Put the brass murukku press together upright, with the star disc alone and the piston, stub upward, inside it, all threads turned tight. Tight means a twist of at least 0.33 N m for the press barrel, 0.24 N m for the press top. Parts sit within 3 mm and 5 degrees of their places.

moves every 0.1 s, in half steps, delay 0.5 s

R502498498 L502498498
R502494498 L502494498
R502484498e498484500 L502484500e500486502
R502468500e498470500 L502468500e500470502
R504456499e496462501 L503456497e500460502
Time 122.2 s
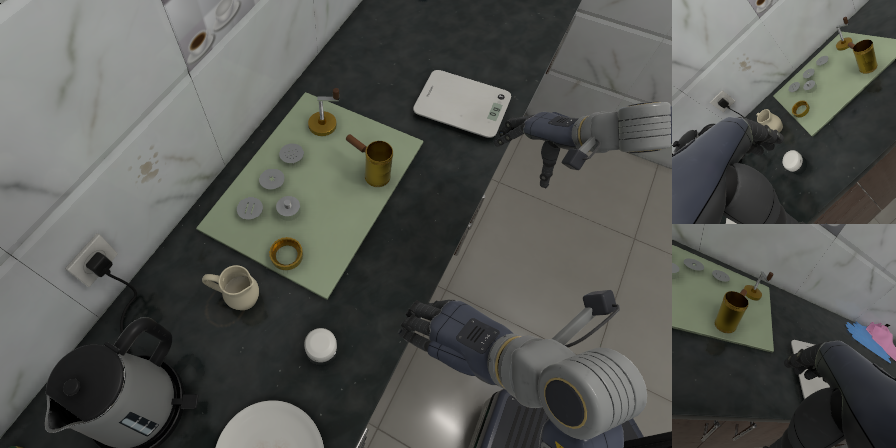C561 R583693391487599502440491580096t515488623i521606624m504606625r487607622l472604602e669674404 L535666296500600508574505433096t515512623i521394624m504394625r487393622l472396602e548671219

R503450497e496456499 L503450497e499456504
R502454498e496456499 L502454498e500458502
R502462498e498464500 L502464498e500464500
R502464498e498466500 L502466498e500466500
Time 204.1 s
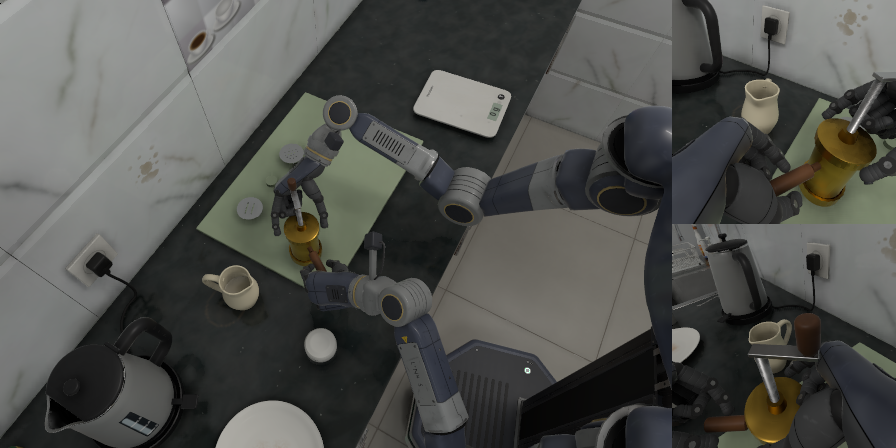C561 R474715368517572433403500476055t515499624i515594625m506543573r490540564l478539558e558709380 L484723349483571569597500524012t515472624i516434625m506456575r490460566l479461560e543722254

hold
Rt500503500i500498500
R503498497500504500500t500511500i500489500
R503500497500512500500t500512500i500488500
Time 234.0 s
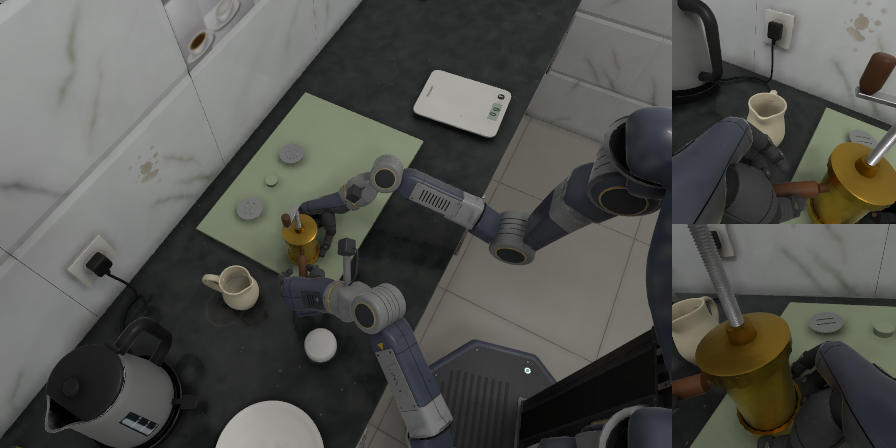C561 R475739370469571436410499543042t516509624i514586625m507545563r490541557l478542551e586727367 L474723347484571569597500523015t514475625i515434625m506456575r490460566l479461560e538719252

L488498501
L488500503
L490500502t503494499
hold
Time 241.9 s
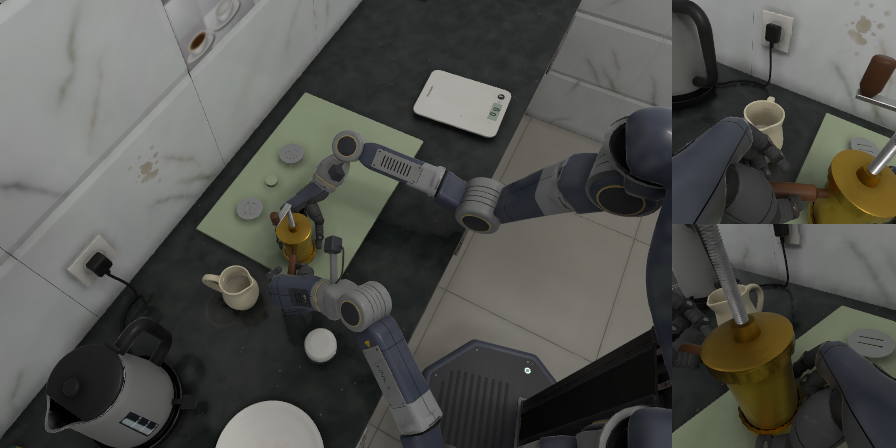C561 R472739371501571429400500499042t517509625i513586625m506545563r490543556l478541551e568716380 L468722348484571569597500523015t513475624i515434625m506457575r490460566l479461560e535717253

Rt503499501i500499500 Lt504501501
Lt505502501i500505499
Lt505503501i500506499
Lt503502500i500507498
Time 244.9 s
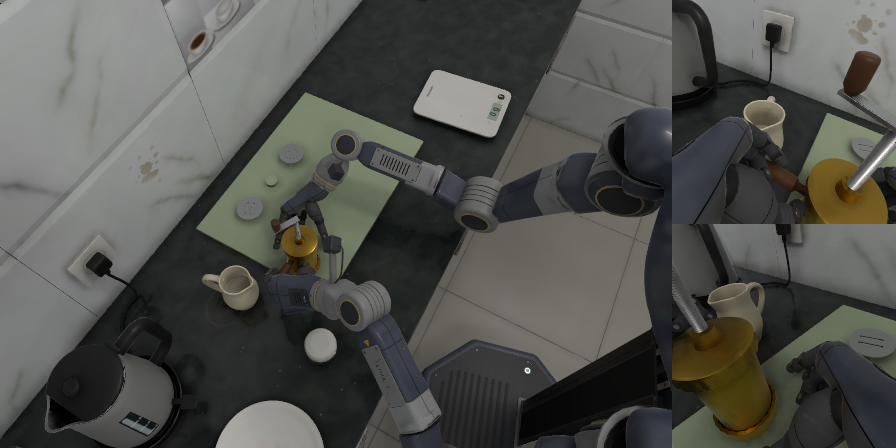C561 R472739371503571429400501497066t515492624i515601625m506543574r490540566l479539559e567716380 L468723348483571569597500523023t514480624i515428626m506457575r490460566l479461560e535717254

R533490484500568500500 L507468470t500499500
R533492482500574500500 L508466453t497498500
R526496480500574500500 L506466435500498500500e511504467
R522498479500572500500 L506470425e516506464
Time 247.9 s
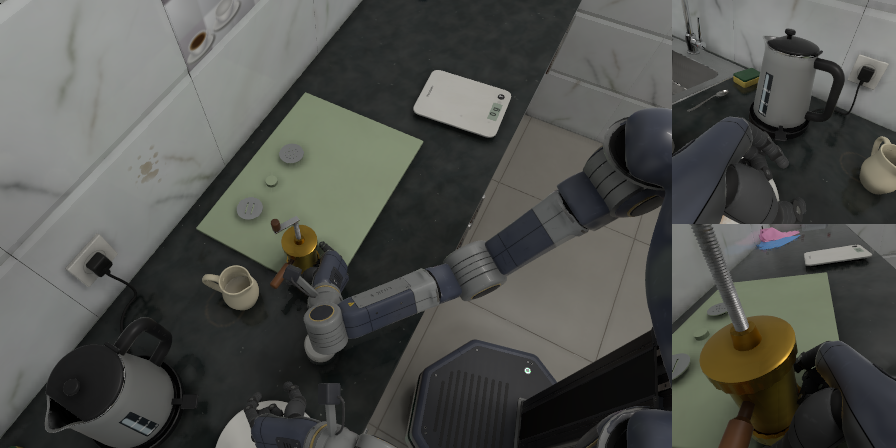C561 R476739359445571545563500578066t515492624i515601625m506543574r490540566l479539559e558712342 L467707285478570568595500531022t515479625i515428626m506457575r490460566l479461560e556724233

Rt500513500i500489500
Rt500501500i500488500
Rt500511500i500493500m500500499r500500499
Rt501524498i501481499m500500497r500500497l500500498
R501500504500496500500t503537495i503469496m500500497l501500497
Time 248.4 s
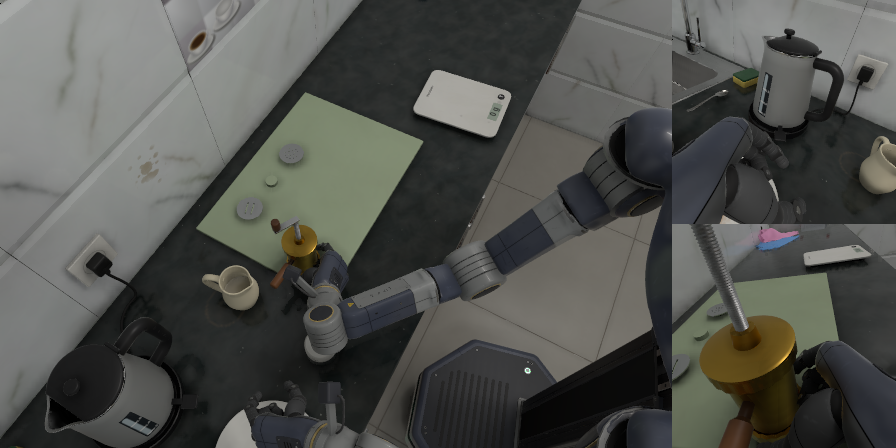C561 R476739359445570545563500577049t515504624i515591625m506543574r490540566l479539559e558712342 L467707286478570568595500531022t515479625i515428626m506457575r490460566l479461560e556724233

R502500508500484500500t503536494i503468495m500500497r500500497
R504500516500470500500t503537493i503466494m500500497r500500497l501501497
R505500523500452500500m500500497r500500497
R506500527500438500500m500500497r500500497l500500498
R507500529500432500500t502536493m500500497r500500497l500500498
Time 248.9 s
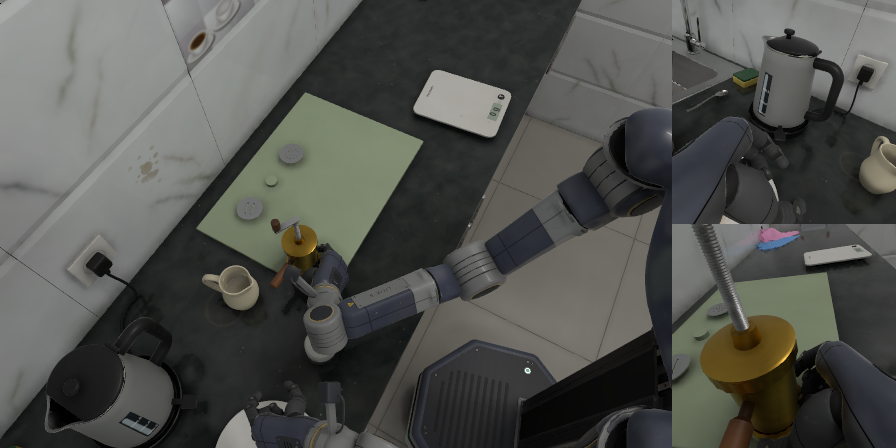C561 R476739359445571545563500578043t514507624i515587625m506543572r490540564l478539558e558712342 L467707286478570568595500531022t515479625i515428626m506457575r490460566l479461560e556724233

R506502527500430500500
R504502528500430500500m500500497r500501498l500501498 L502500502
R502500528500432502500
R500502529500432502500
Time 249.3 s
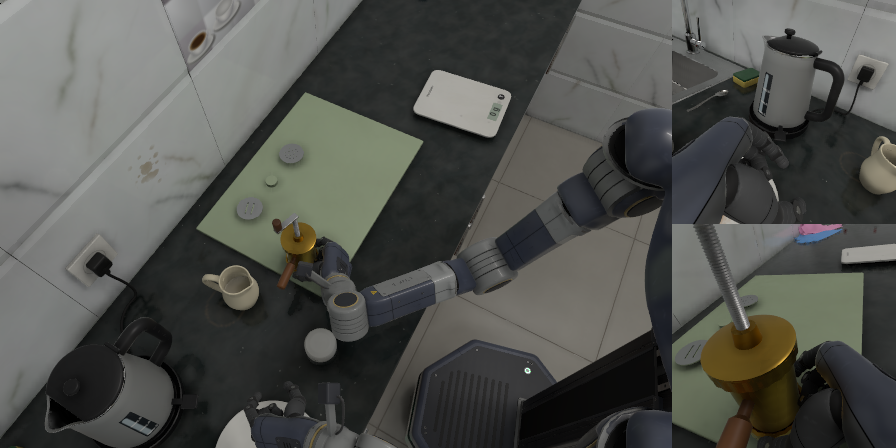C561 R476739361435571527539500592042t515508625i514586625m506543568r490540561l479540555e566719348 L467707285478570568595500531022t515479625i515428626m506457575r490460566l479461560e556724233

R498502527500432500500m500501499r500501498l500501499
R497500523500438500500
R497500515500444502500
R496500511500440502500t500536493m500501500r499502499
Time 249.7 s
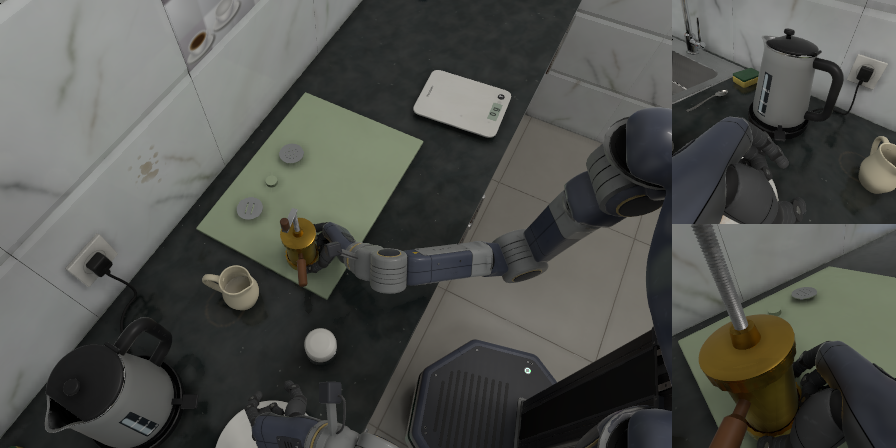C561 R476739365430571491488500599042t515508625i514586625m506544564r490541558l479540552e586729357 L467707286478570568595500531022t515479625i515428626m506457575r490460566l479461560e556724233

R494500510500432500500
R492500508498426500500
R489500507498422500500
R488500503500420500500
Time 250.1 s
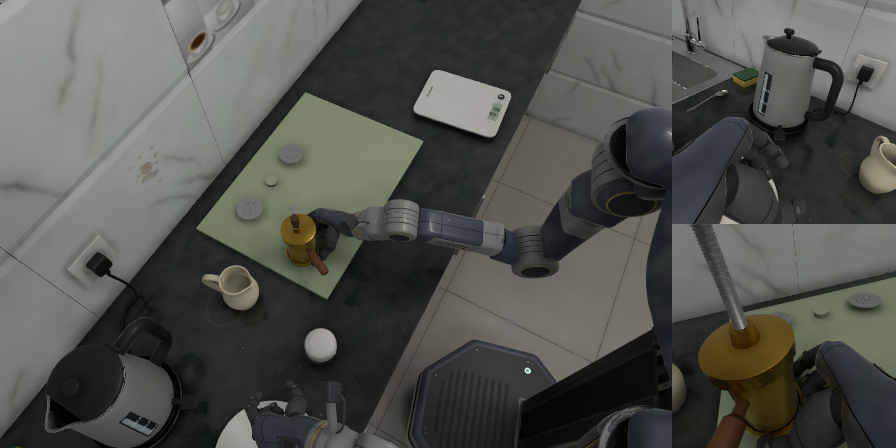C561 R476739369442571460443500582042t516508625i515586625m506544563r490542556l478541551e594730360 L467707286478570568595500531022t515479625i515428626m506457575r490460566l479461560e556725233

R490500500500422500500
R492500500500426500500
R494500499500432500500
R495498497500448500500
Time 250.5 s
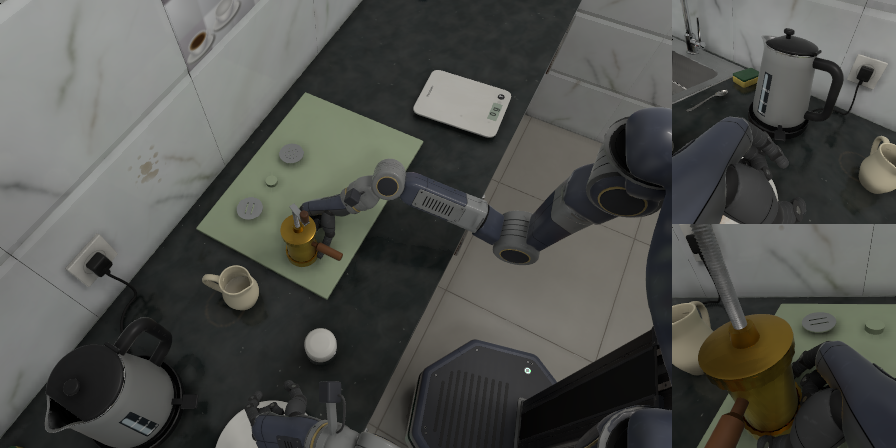C561 R475739370469571437410500544043t515508625i514586625m506545563r490543556l478541551e587728367 L467707286478570568595500531022t515479625i515428626m506457575r490460566l479461560e556725233

R497498497500464500500
R502498498500480500500
hold
R504498499502498500500
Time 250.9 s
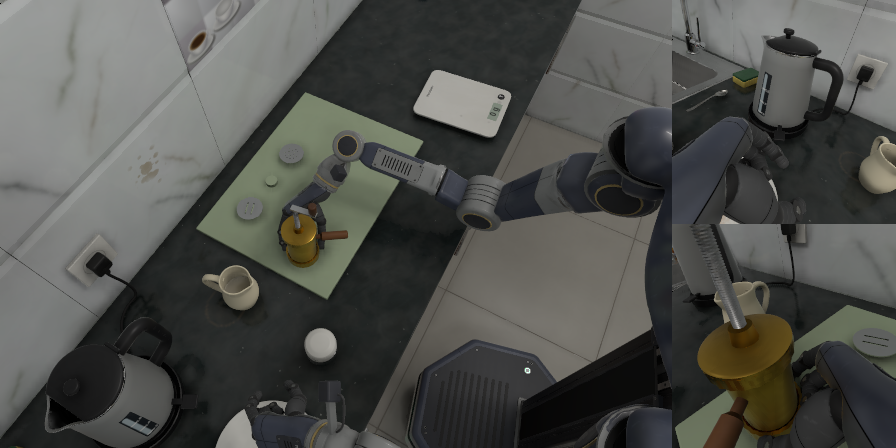C561 R473739370508571430401500489042t515509625i514586625m506545563r490543556l478541551e569716381 L467707286478570568595500531022t515479625i515428626m506457575r490460566l479461560e556725233

hold
Rt501531495i504470496
Rt500514499i502486500
Rt500499500i499500500
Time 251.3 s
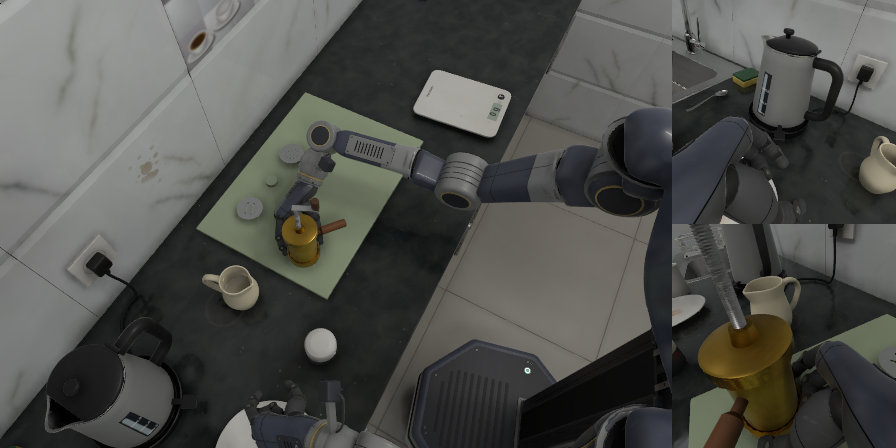C561 R473739370524570433406500466042t515509625i514586625m506545563r490543556l478541551e556704386 L467707286478570568595500531022t515479625i515428626m506457575r490460566l479461560e556725233

Rt500498500i499501500
Rt500497500i499502500
R499496506t500497500i500503500
R497490513t500490500i500509500m500499504r500499502l500499502
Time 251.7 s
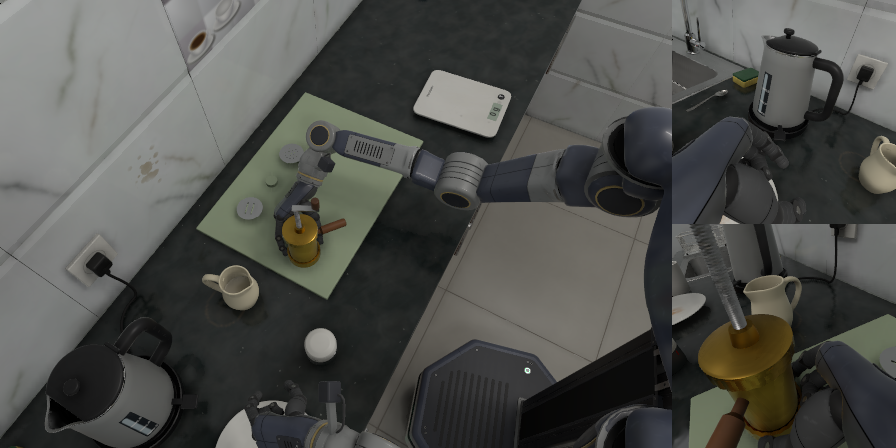C561 R473739370524571434406500466043t515509625i515586625m506545563r490543556l478541551e556703386 L467707286478570568595500531022t515479625i515428626m506457575r490460566l479461560e556725233

R492482526t501487500i501512500m500499506r500498506l501498505
R488478540i501507500m500500506r500499504l500499504
R488478540t500497499m500500506r501497504
R492484528m500499505r500498504l500500502
R499490515
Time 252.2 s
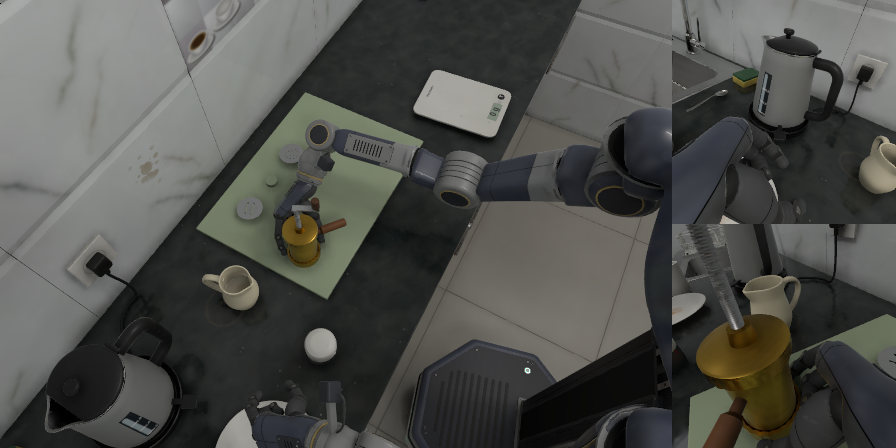C561 R473738371524571434406500466049t515504625i514591625m506545563r490543556l478541551e556703387 L467707286478570568595500531022t515479625i515428626m506457575r490460566l479461560e556725233

Rm500500502r500500502
R504498499r500501502l501500502
hold
Rt500503501l501499502 Lt499501500i500499500
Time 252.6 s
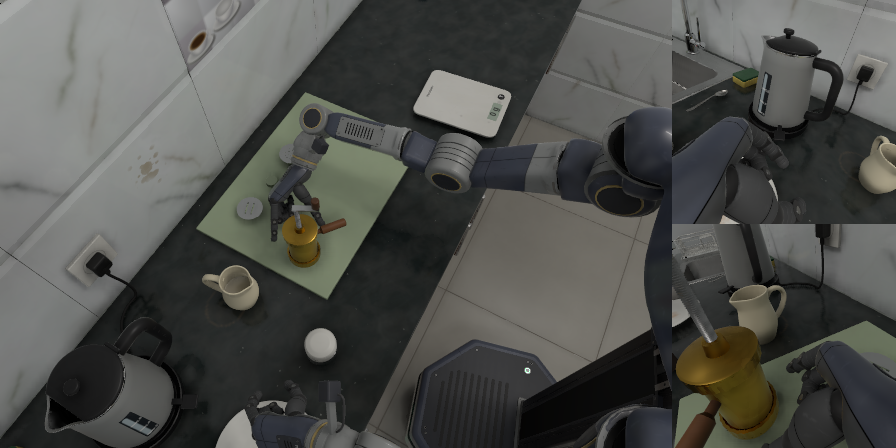C561 R470734378524571434406500466064t515493624i515601625m506544571r490540562l478540555e551694390 L467707286478570568595500531022t515479625i515428626m506457575r490460566l479461560e556725233

R506490501500504502500t500512501i500492500 L508498510t499509500i500491500
R510476506500510502500t500513500i500490500 L518498527500502500500t500517500i500482500
R520466514500518500500t500510500i500490500 L526498541500506500500t500523500i500477500
R528464516498528500500t500510500i500490500 L526500550500506500500t500520499
R533464517498532500500t500511500i500489500e561562499 L524500554500508500500i500490499
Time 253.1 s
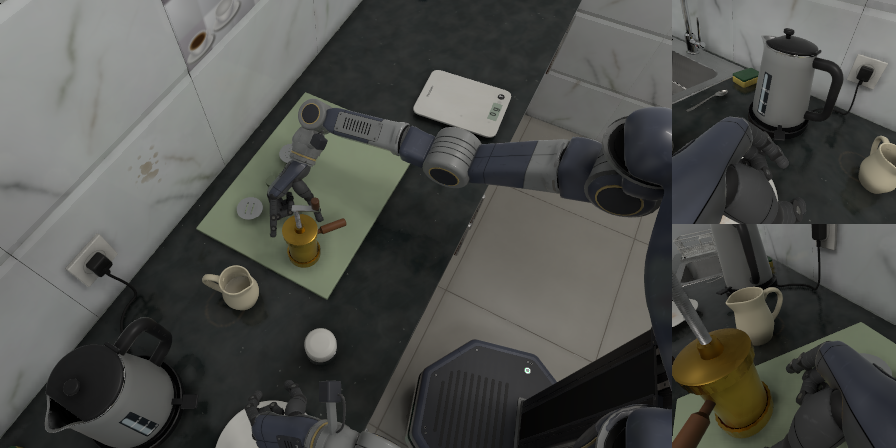C561 R469734380524571434406500466064t515493624i515601625m506544574r490540565l479540558e550691391 L467707286478570568595500531022t515479625i515428626m506457575r490460566l479461560e556725233

R533464517500534500500t500504500i500491500 L523502556500508500500
R538464512500542500500t500502500i500496500 L520504561500510500500e479492505
R544462506498550500500t500502500i500496500 L518506570500512500500i500499500
R549460501498552500500 L514504571500514500500
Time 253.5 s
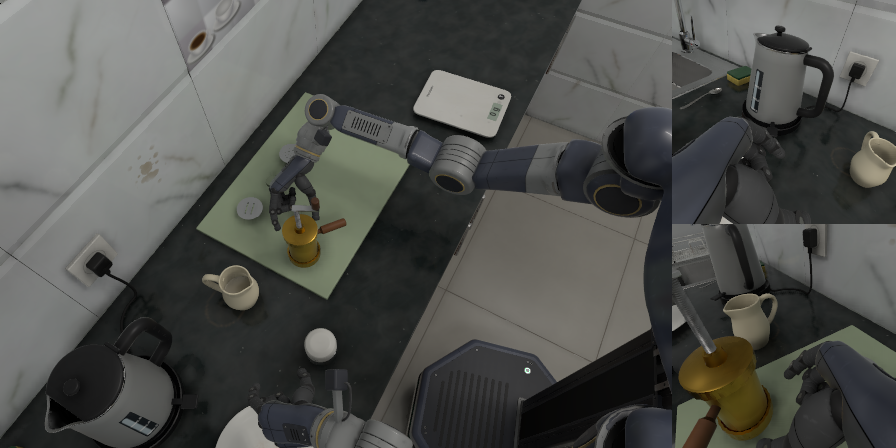C561 R471729381519571432404500473046t515506625i515590626m506544574r490540566l479539559e555699391 L470707291479570568596500529048t515495625i515409626m506457575r490460566l479461560e556725235

R553464488500556500500i500496499 L510508582500518500500
R557474469500562498500t500501500i500500499 L506516597500520500500
R553492455498562500500t500501500i500501500 L500524609500524500500e448476522
R540518450498556500500 L491532613502526500500e442472525
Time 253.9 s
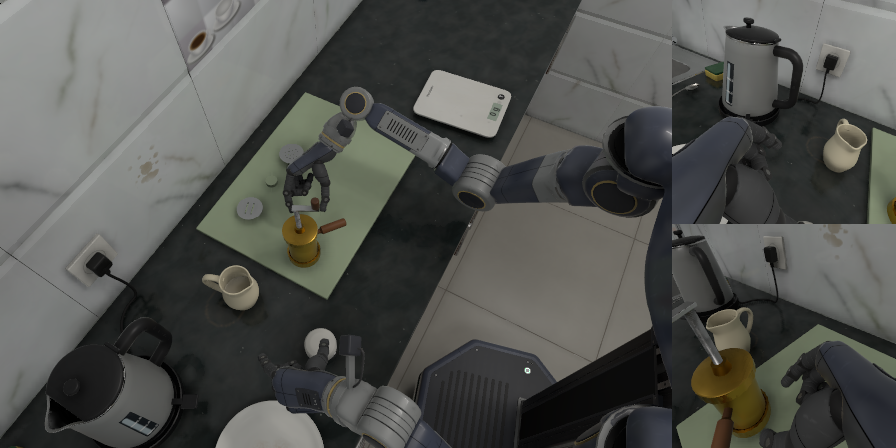C561 R477722385499571430400500502032t515514625i515579626m506544574r490540566l479539559e569713389 L475707305484571569597500522064t515507624i515400625m506457575r490460566l479461560e554725237

R525536457500542500500 L484544612502526500500e448474532
R511538475500526500500 L481560607500524500500e455476539
R504528491500512500500 L482572594500522502500e468480538
R503514497500504500500 L487584579502518502500e479488535
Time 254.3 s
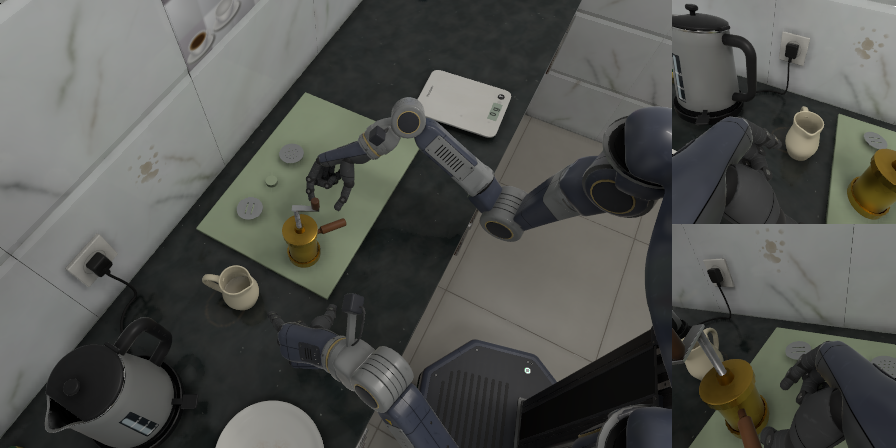C561 R488715383468571437411500545028t515516625i515575625m506544574r490540566l479539559e585725377 L477710324494571570600500509065t515507624i515399625m506457575r490460566l479461560e546722240

L492580557502512502500e490494529
L497560531500506502500
L501536512
L502516502
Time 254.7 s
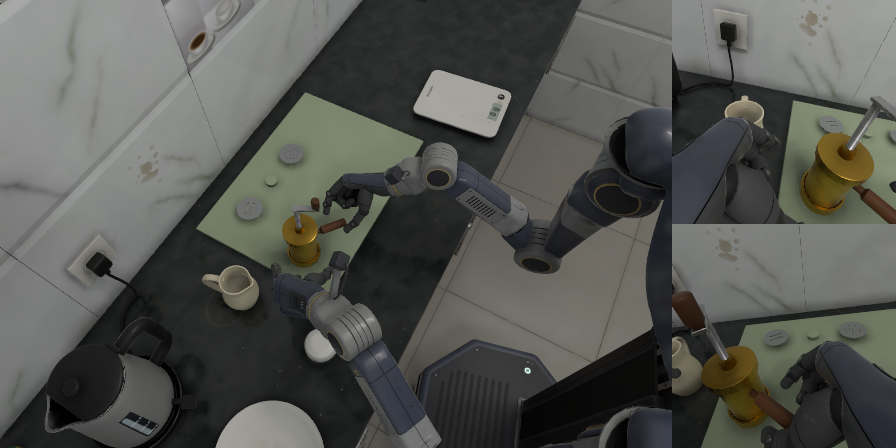C561 R493721376449570451431500572029t515517625i515577625m506544574r490540566l479539559e599731363 L475720348508571570599499490065t515507624i515399625m506457575r490460566l479461560e534716247

L502504500
hold
hold
hold
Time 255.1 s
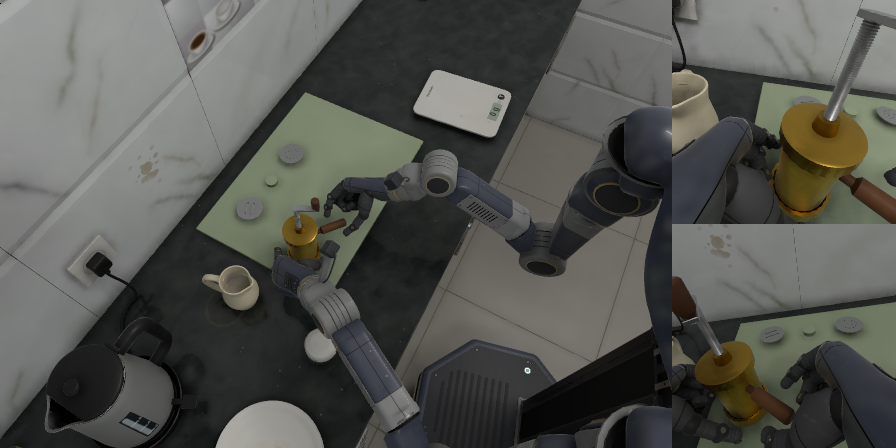C561 R493723376448570452432500573029t515517625i515577625m506544574r490540566l479539559e601731361 L473736362515571569598500479065t515507624i515399625m506457575r490460566l479461560e531714254

L502498498
L501498496
L501498496
hold
hold
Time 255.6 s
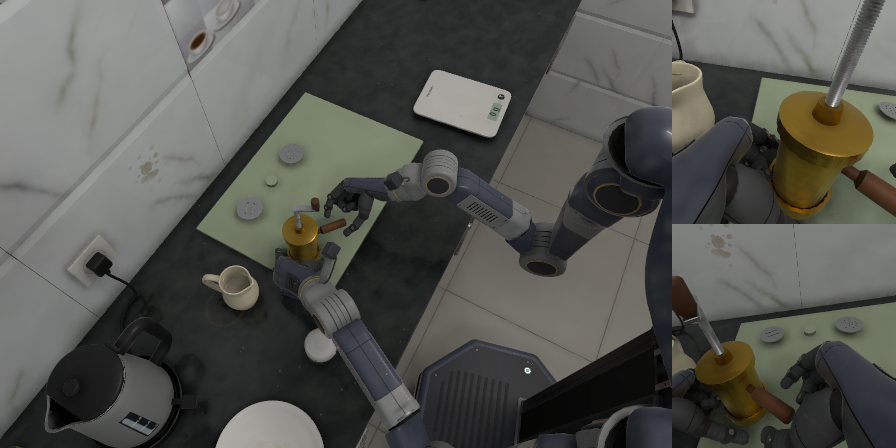C561 R493723375448570452432500573029t515517625i515577625m506544574r490540566l479539559e601731362 L473739363515571569598500479065t515507624i515399625m506457575r490460566l479461560e531715254

Rt500506500i500495500 L503498505
R504498501 L505498511
Ri500495500 L505498511
Rt500507499i500492499m500500499r500500499 L504498507
Rt500501500i500499500m500499500r500500501
Ri500501500r500500501
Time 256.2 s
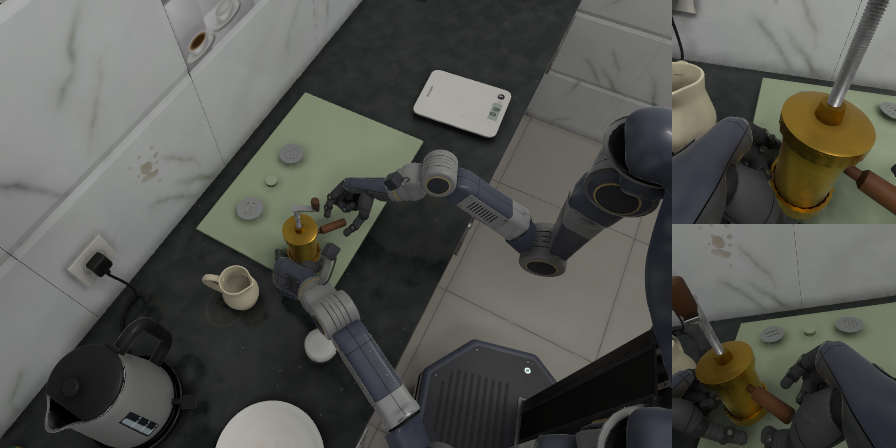C561 R493723375448571452432500573029t515517625i515577625m506544574r490540566l479539559e601731362 L473739362515571569598500479065t515507624i515399625m506457575r490460566l479461560e531715254

R502500500m500500501
Rt500499500
L503498503502502500500t500494500i500503500
L505500503506502499500t500487500i500511500
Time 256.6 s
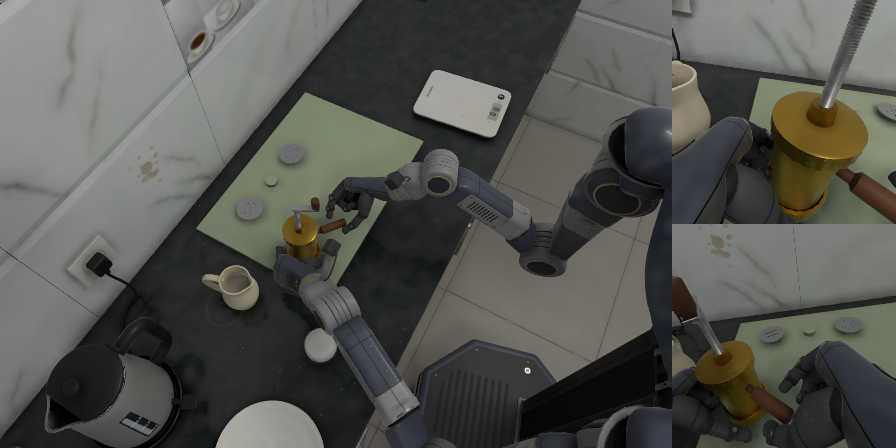C561 R493723376448571452432500573018t515524624i515570625m506544574r490540566l479539559e601731361 L473739364515571569598500480065t515507624i515399625m506457574r490460566l479461560e531714255

L504500501510500498500t500487500i500511500
L504500501510500498500t500488500i500511500
L504502501506500499500t500498500i500511500
Lt501492500i501504500
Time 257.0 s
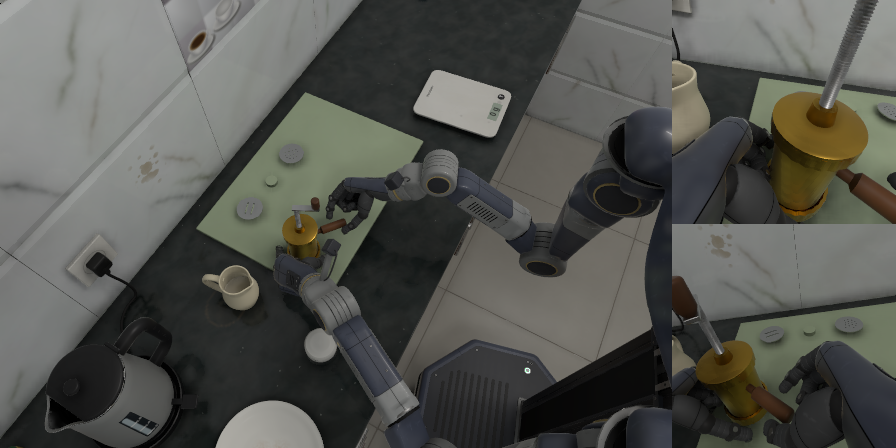C561 R493723376448571452432500573019t515524625i515571625m506543574r490540567l479539560e601731361 L473739364515571569598500480065t515507624i515399625m506457574r490460566l479461560e531714256

Lt501479499i501516500m500500498r500499498l500500498
Lt502466496i502528497m500500497r500500497
Lt503463494i503532495m500500497r500500497l500500497
R505500493500506500500 Li503533494m500500497r500500497
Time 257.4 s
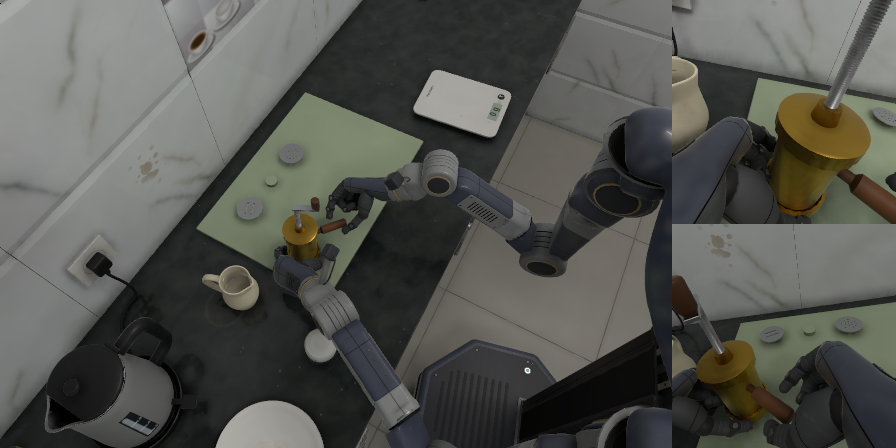C561 R493723375448571452432500573019t515523625i515571625m506543575r490540567l479539560e601731361 L473738364516566573598500479046t515495624i515412626m506456574r490460566l479461560e532715255

R507500486500512500500 Lm500500497r500500497l501499498
R508498482500514500500 Lm500500497r500500497l501499498
R508498480500516500500 L502502502m500500497r500500497l500499498
R507500478500516500500
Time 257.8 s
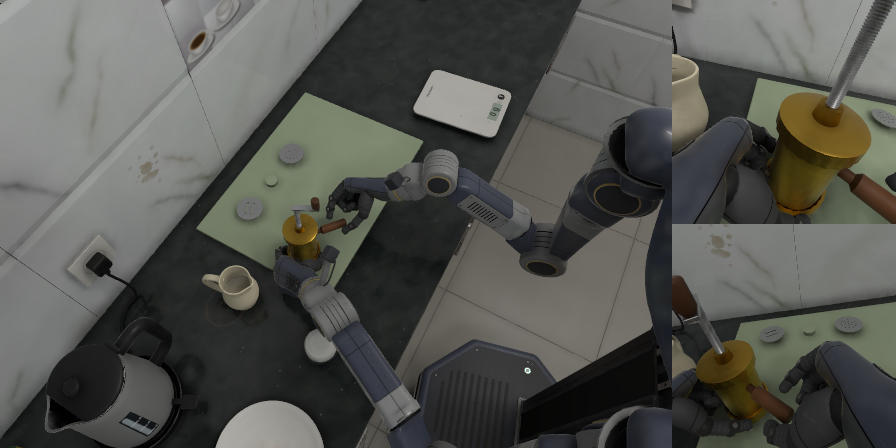C561 R494723376448571452432500573019t515523625i515571625m506543575r490540567l479539560e601731361 L473739364516566574598500479043t514493624i514413626m506456572r490460564l479461558e532715255

R505500476500516500500i500497500 Lm500500497r500499498l500500498
R504500474500514500500i500494500
R503500475500512500500i501491499 Lt504464493m500499497r500499498l500499498
Ri501489499
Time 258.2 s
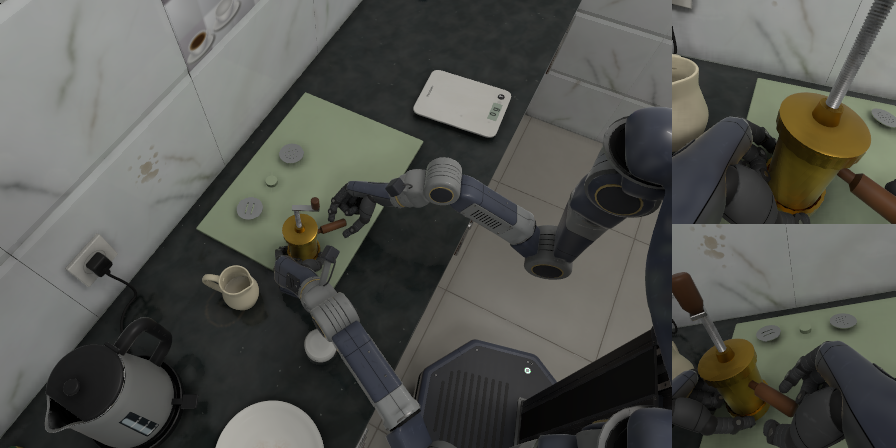C561 R494723373445571456437500578019t515523625i515571625m506543575r490540567l479539560e603731360 L473739364516566574598500479043t514492624i514414625m506456568r490460560l479460555e532715255

R499502486i502487498
Ri502486498 Lt506464494r499499499l500500499
Ri502485498
Ri502485498 L502500498500500500500
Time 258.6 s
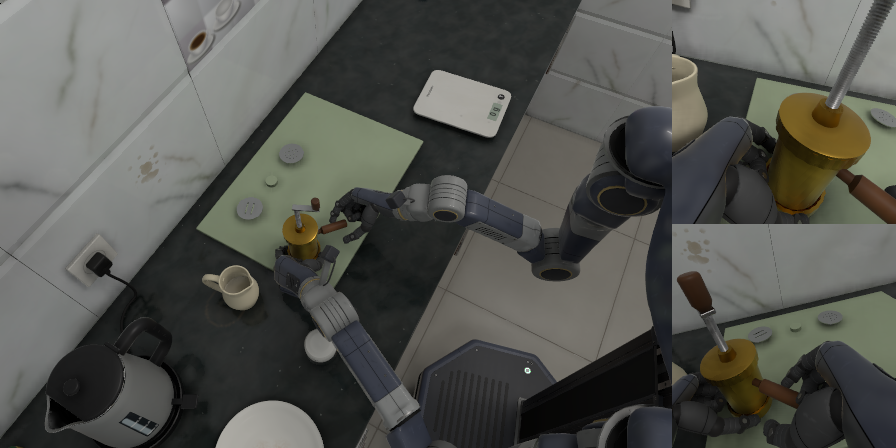C561 R495722370439571464448499586023t515523624i514578626m506543575r490540567l479539560e606731358 L473738365517566574598499478043t513493624i514414625m506456565r490459558l479459553e532715255

Ri503484498
Ri503485497 L500500500t508464494i502532495r500499500
Ri502486497
Rt500497500i502490498 L500502500t508469496i502527497
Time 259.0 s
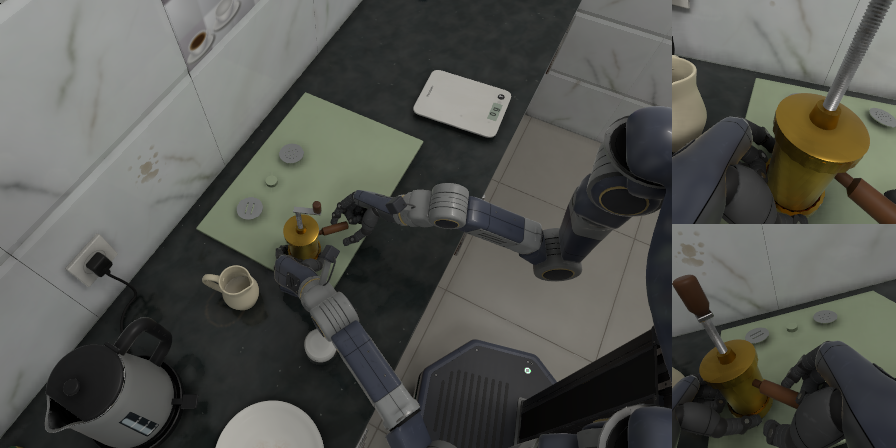C561 R495722369438571466451499587022t515523624i514576626m506543575r490540567l479539560e606731359 L474738365517566574598500478043t512493624i515414625m506455563r490458556l478458551e532715254

R496502499t500489500i501501500 L500504500t503487500i500512500
R492498512t500481500i501512501 L498506500500496502500t500501500i499500500r500501500
R493482524t500480500i501520501 L498506502t499502500i499499500
R498464535i500519500 L500502500500496500500t499503500i500497500
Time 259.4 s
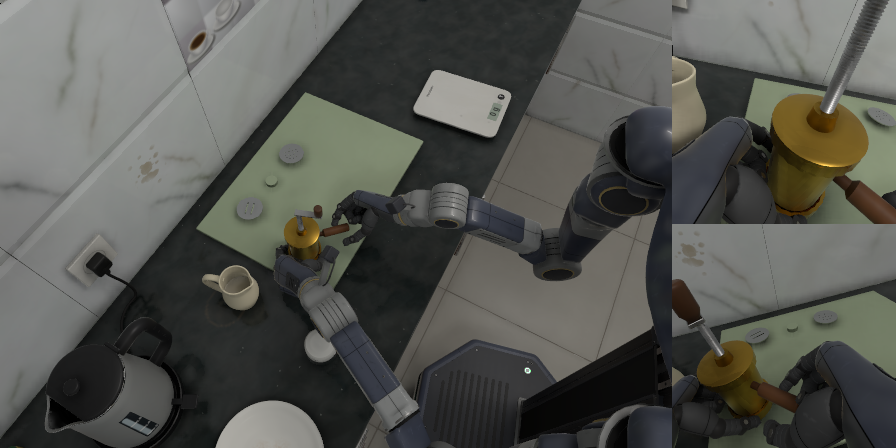C561 R495722369438571466451499587019t515523625i515571625m506543575r490540567l479539560e606731359 L474738364518566573597499477043t511493624i515414626m506455563r490458556l478458551e532715254

R498460566i499512499 L500492490t499502500i500496500
R497466597498500500500 L499482478t501509500i500490500m500501504r500500503l500501503
R498474611 L501470461t503511500i500490500m500502507r500501503
R498482609 L507458447t503507500m500501507r500501507l501502505
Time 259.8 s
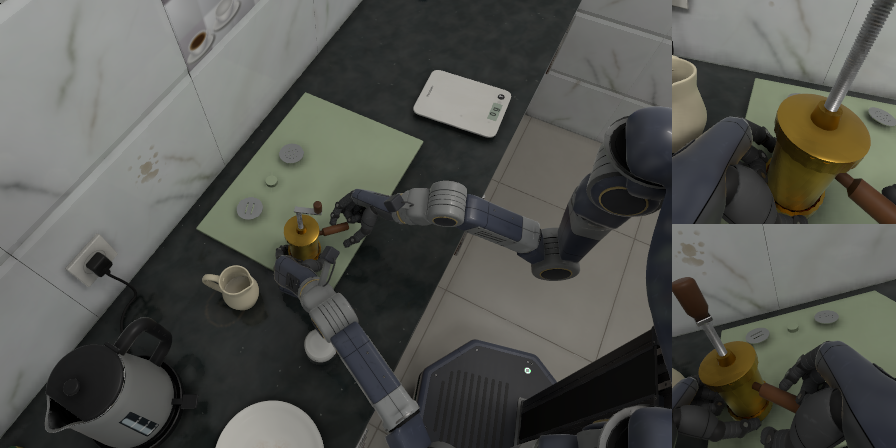C561 R494722370438571465451499587032t515513625i516575626m506543575r490540567l479539560e604731359 L474738364517566574597500477045t512494624i515413626m506455563r490457556l478458551e532715254

R499490584 L521448432498500500500t502502500m500500506r500501505l501500503
R502494553 L540442421494500501500t501500500m500499504r500500504l500500503
R503496524 L549440419494502501500r500500502l500500503e533512454
R502498508 L554440420494502501500t501500500m500500502r500500502l500500502e531510456
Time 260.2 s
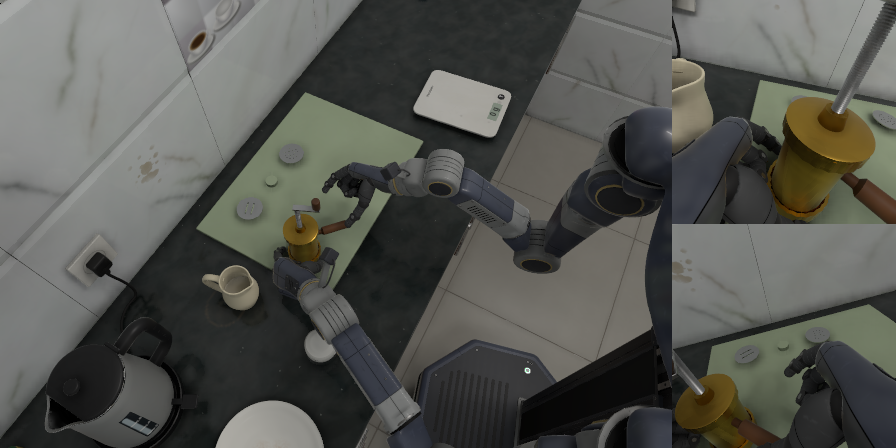C561 R493715385438570465450500587055t515499625i516594625m506543575r490540567l479539560e596730364 L473737362516566574598500479054t511500624i515407626m506456564r490458557l478459552e533716253

L555446424494502499500r500500502
L550450429494502499500l501500501
L539462446
L527478467
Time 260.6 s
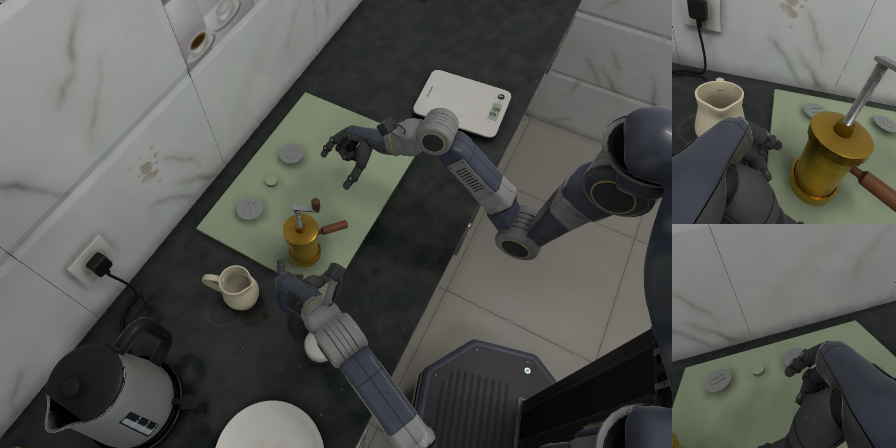C561 R492712403439570464450501587055t515499625i515595625m506543575r490540567l479539560e590728371 L477727348515567573598500480064t514507624i515400626m506457572r490459563l478460556e539719245

L515490484l500501501
hold
L502498498
hold
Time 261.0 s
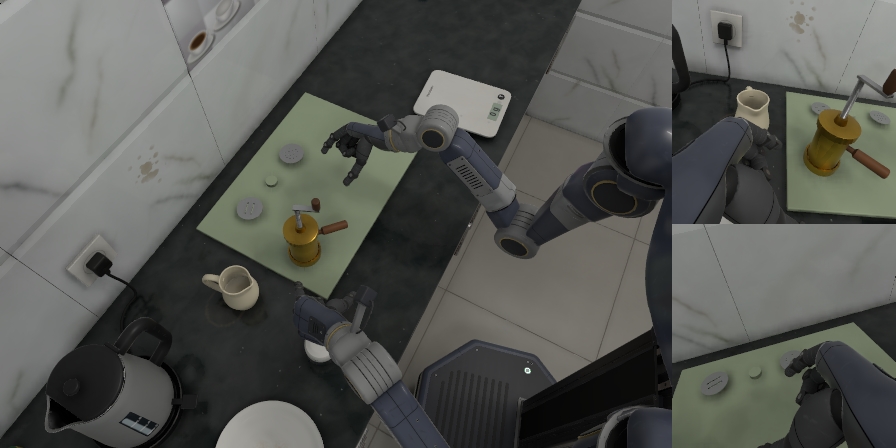C561 R493712405438570464450500587055t515499625i515595625m506543575r490540567l479539560e590728371 L488714331514570570598500480064t515507624i515400626m506457574r490459566l478460559e547722237

hold
hold
hold
hold
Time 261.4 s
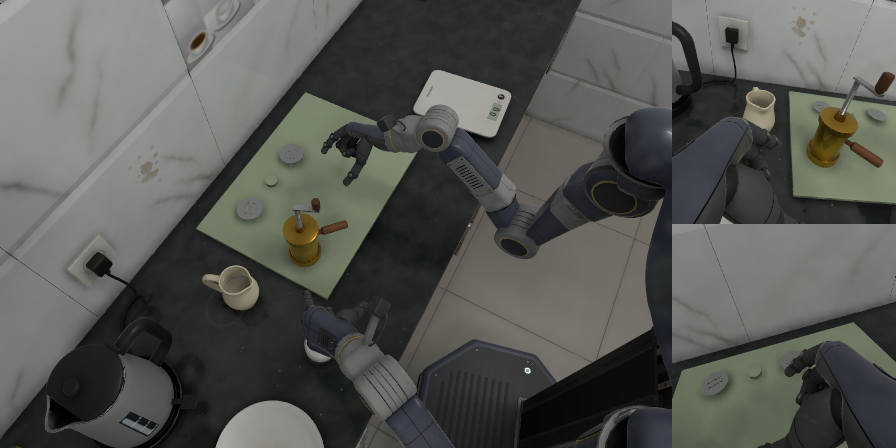C561 R492712405438570464450500587055t515499625i515595625m506543575r490540567l479539560e590728371 L491711327515570569598500479064t515507624i515400626m506457574r490459566l479461560e549723236

hold
hold
hold
hold
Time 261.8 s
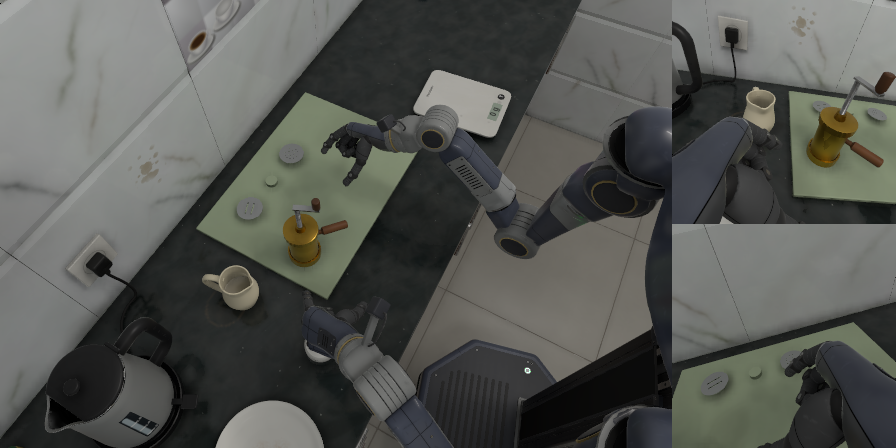C561 R492712405438570464450500587055t515499625i515595625m506543575r490540567l479539560e590728371 L491711327515570569598500479064t515507624i515400626m506457574r490459566l479461560e549723236

hold
hold
hold
hold
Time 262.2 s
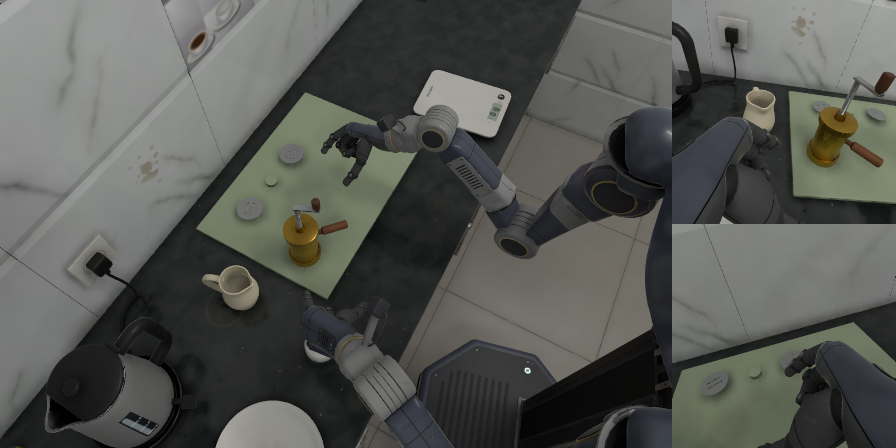C561 R492712405438570464450500587055t515499625i515595625m506543575r490540567l479539560e590728371 L491711327515570569598500479064t515507624i515400626m506457574r490459566l479461560e549723236

done
